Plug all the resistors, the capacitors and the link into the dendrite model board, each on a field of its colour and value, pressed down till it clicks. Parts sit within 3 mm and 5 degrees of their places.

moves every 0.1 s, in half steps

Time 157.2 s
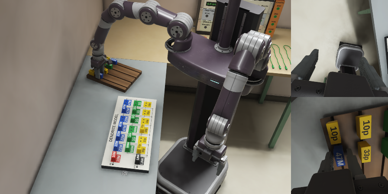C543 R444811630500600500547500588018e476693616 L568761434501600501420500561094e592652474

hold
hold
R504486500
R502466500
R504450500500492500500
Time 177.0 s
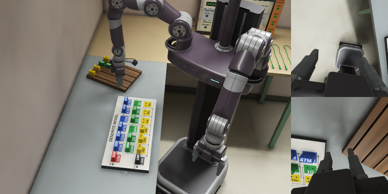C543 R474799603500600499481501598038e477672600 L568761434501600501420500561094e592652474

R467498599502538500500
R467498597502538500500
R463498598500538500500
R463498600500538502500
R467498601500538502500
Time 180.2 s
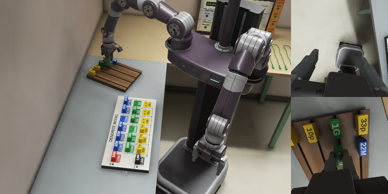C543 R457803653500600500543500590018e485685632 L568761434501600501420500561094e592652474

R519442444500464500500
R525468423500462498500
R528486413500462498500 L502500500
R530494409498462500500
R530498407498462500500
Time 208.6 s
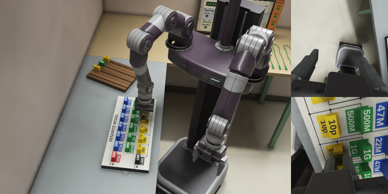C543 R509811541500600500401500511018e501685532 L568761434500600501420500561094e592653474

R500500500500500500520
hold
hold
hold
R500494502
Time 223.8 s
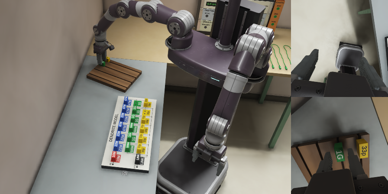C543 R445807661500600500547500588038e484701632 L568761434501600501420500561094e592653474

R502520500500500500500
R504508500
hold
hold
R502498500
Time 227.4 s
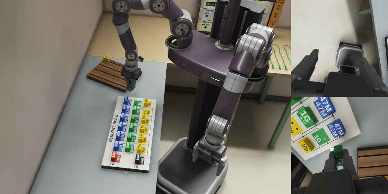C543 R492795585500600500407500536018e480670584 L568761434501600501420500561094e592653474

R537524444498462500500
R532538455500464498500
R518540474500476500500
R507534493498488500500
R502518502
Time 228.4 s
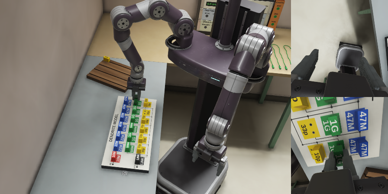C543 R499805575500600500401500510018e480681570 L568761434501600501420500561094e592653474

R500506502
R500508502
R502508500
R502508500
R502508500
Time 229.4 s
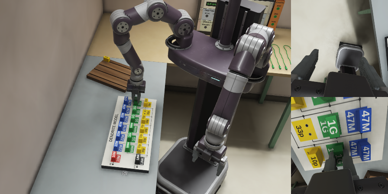C543 R498809575500600500401500511018e480686570 L568761434501600501420500561094e592653474

R502516500
R502520500
R502522500
R502520500
R500500500
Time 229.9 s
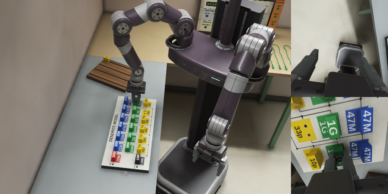C543 R498811575500600500401500511018e480687570 L568761434500600501420500561094e592653474

hold
hold
hold
hold
hold
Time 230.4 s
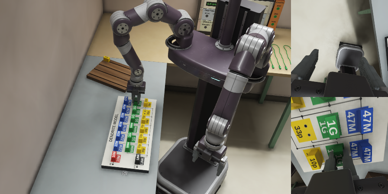C543 R498811575500600500401500511018e480687570 L568761434501600501420500561094e592653474

R502498500500500500500
hold
hold
hold
R502498500500500500520
hold
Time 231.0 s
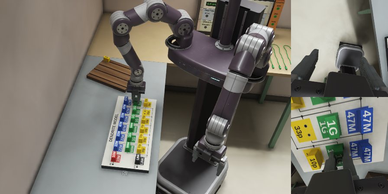C543 R498811575500600500401500511018e480687570 L568761434501600501420500561094e592653474

hold
hold
R500494502
R500474502500504500500
R499456508500510500500
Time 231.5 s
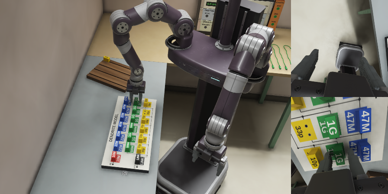C543 R498808575500600500401500512038e480684570 L568761434501600501420500561094e592653474

R490450525500524500500
R480456544500534500500
R471472561500538500500
R468488569500540500500
R466494571500540500500
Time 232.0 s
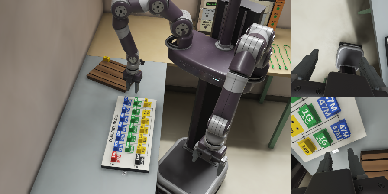C543 R492799587500600500409500540038e479674587 L568761434501600501420500561094e592653474

R466498569500538500500
R466500569502538500500
R466498571502540500500
R468498571502540500500
R466500571502540502500
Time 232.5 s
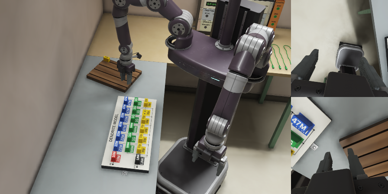C543 R484799604500600499426501568038e481672607 L568761434501600501420500561094e592653474

R466500569500538502500
R466498569500538500500
R466498569502538500500
R466498567500540500500
R466498569500540502500
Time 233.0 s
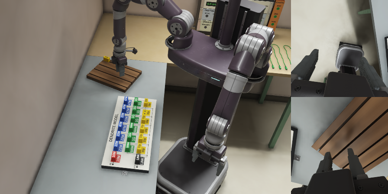C543 R475799623501600500455500589038e484674620 L568761434501600501420500561094e592653474

R468496569500538502500
R470498571502538500500
R468498569502538500500
R468498569502538500500
R468498569500538500500
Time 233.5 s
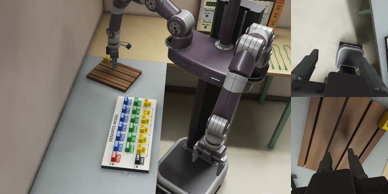C543 R465799644500600500494500600038e486678629 L568761434501600501420500561094e592653474

R468498569500538502500
R468498569502538502500
R468498569502538500500
R466502569502538500500
R468508567500538502500 L502500500
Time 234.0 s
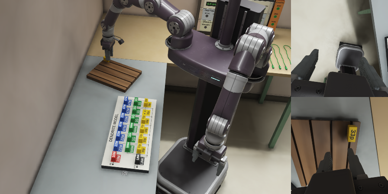C543 R456799661501600500527500596038e488688636 L568761434501600501420500561094e592653474

R473514559500532502500
R484520540502522500500
R492520519502512500500
R497512506
hold
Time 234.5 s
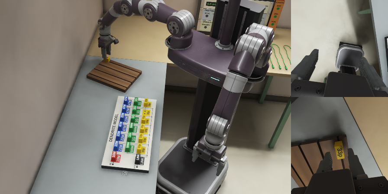C543 R451804673501600500547500588038e489701638 L568761434501600501420500561094e592654474

hold
R504514498
R504530498
R504532500
R502520500
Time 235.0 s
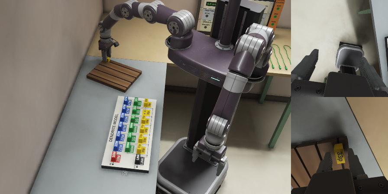C543 R451809673501600500547500588038e490706638 L568761434501600501420500561094e592654474

R504508500
hold
R502498500
hold
hold
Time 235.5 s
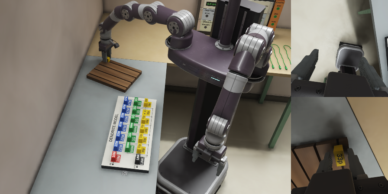C543 R451811673500600500547500588038e490707638 L568761434501600501420500561094e592654474

R502498500500500502462
hold
hold
hold
R502494500
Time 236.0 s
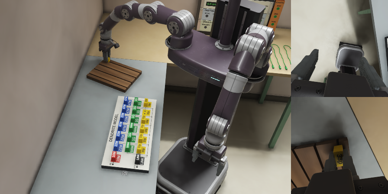C543 R451811673500600500547500588018e490707638 L568761434501600501420500561094e592654474

R502476500
R504456498500496500500
R509438487500484498500
R516428474500472498500
R530442451498466500500
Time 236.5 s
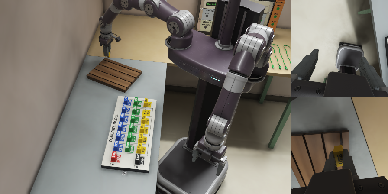C543 R453797669499600501534499594018e489692638 L568761434501600501420500561094e592654474

R540466430498462500500
R545486420498462498500
R545494418500462498500
R546498415500462500500
R546498415498464500500
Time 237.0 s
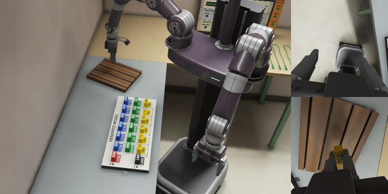C543 R465795647499600501499499600018e488675630 L568761434501600501420500561094e592653474

R547498417498464498500
R547498419498462498500
R547500417498462500500
R545500420500464500500
R543498424500464500500
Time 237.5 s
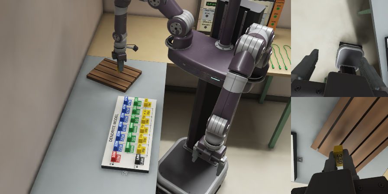C543 R476795625500600500465499594018e487669620 L568761434501600501420500561094e592653474

R542498428500466498500e504494451 Le500498500
R543498426498466498500e505496449
R545498422500466500500e495496444
R547498419500464500500
R547498419498462500500
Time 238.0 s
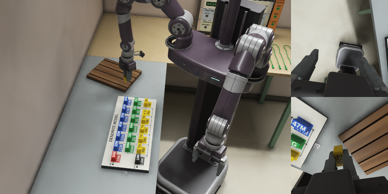C543 R487795603500600501436500577018e486668605 L568761434501600501420500561094e592653474

R545498420498462500500
R545498420498464500500
R547500419498464500500
R545500420498464500500
R543498420498462500500
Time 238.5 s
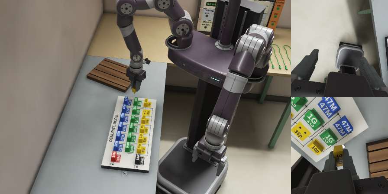C543 R499795581500600501414499550018e485669582 L568761434501600501420500561094e592653474

R543498418498462500500
R545502418498464498500
R545508420498464498500
R538522430498464500500
R531538445498466500500
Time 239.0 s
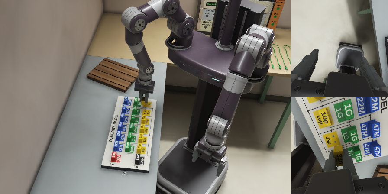C543 R509798560499600501402499518018e495672552 L568761434501600501420500561094e592653474

R519544466498476498500
R507538485
R500524498498498500500
hold
hold
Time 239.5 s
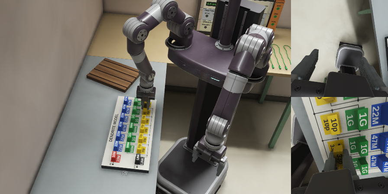C543 R511805557500600500401500510018e497681546 L568761434501600501420500561094e592653474

hold
hold
R500502500
R498504500
R498506500
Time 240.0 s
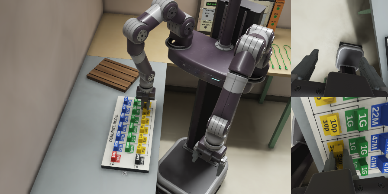C543 R510806557500600500401500511018e497681546 L568761434501600501420500561094e592653474

R500508502
R502510502
R502508502
R500508500
R500510500
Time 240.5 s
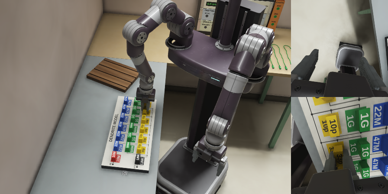C543 R511808557500600500401500511018e496684546 L568761434500600501420500561094e592653474

R500512500
R500512500
R500512500
R500514500
R500516500
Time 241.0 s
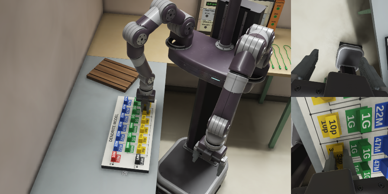C543 R511810557500600500401500511018e496686546 L568761434500600501420500561094e592653474

R500520500
R500520500
R500520500
R500524500
R500500500
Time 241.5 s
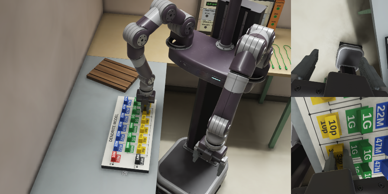C543 R511811557500600500401500511018e496687546 L569761434500600501420500561094e592653474

hold
hold
hold
hold
hold
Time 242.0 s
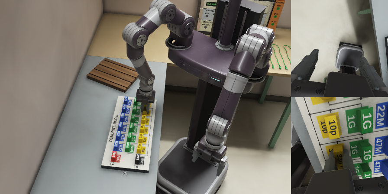C543 R511811557500600500401500511018e496687546 L568761434500600501420500561094e592653474

R500500500500498500520
hold
hold
hold
R502494502
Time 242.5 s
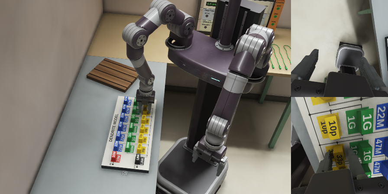C543 R510811557500600500400500510038e496687546 L568761434501600501420500561094e592653474

R502478502
R500460500
R498436498
R492416497
R481406494
